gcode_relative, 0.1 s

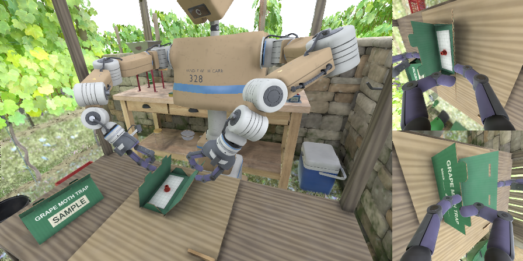R 459 -88 103, -18 60 -78, 17 80 57, 0, tips 0 -1 146, 0 11 108. L 457 78 108, -3 -57 -82, -1 82 -57, 0, tips 0 1 146, 0 -11 108. Base. Camera 849 259 469, -82 -37 -43, -39 92 -6

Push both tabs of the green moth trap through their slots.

T1 G91 G1 X0.1 Y6.4 Z-1.7 A0.8 B0.5 C-1.1 S0.0
T2 G91 G1 X-0.3 Y-2.4 Z1.4 A0.1 B-0.3 C0.0 S0.0
